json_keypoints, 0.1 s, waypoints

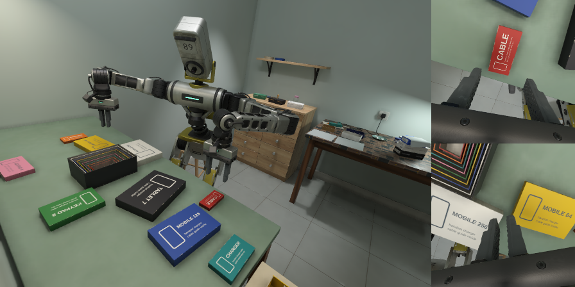R 370 -300 162, 0 1 -100, 34 -94 0, 12. L 442 266 115, 0 0 -100, -23 -97 0, 62. Base. Camera 1058 426 526, -87 -25 -41, -33 94 11
{"right": {"points": [369.2, -300.9, 281.9, 364.2, -285.1, 162.0, 375.2, -315.5, 161.9]}, "left": {"points": [442.5, 265.8, 235.0, 433.1, 226.1, 114.9, 451.8, 305.6, 115.0]}, "base": [0.0, 0.0, 0.000]}

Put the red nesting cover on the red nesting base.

{"right": {"points": [370.1, -300.3, 282.2, 364.7, -284.6, 162.2, 375.6, -315.0, 162.1]}, "left": {"points": [447.5, 265.0, 235.3, 437.2, 225.8, 115.2, 459.0, 304.6, 115.4]}}
